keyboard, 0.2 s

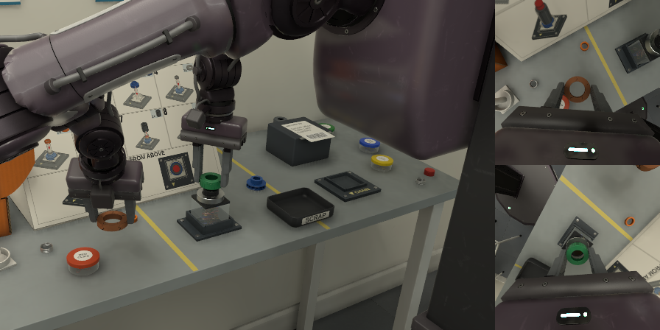R -31 489 984, -1 100 0, -97 0 25, 41. L -192 514 868, -1 91 42, 100 0 3, 51. Base. Camera 594, 3 42 91, 100 -7 0

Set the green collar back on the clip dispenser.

R> f4 s1 l1 x15 L> x8
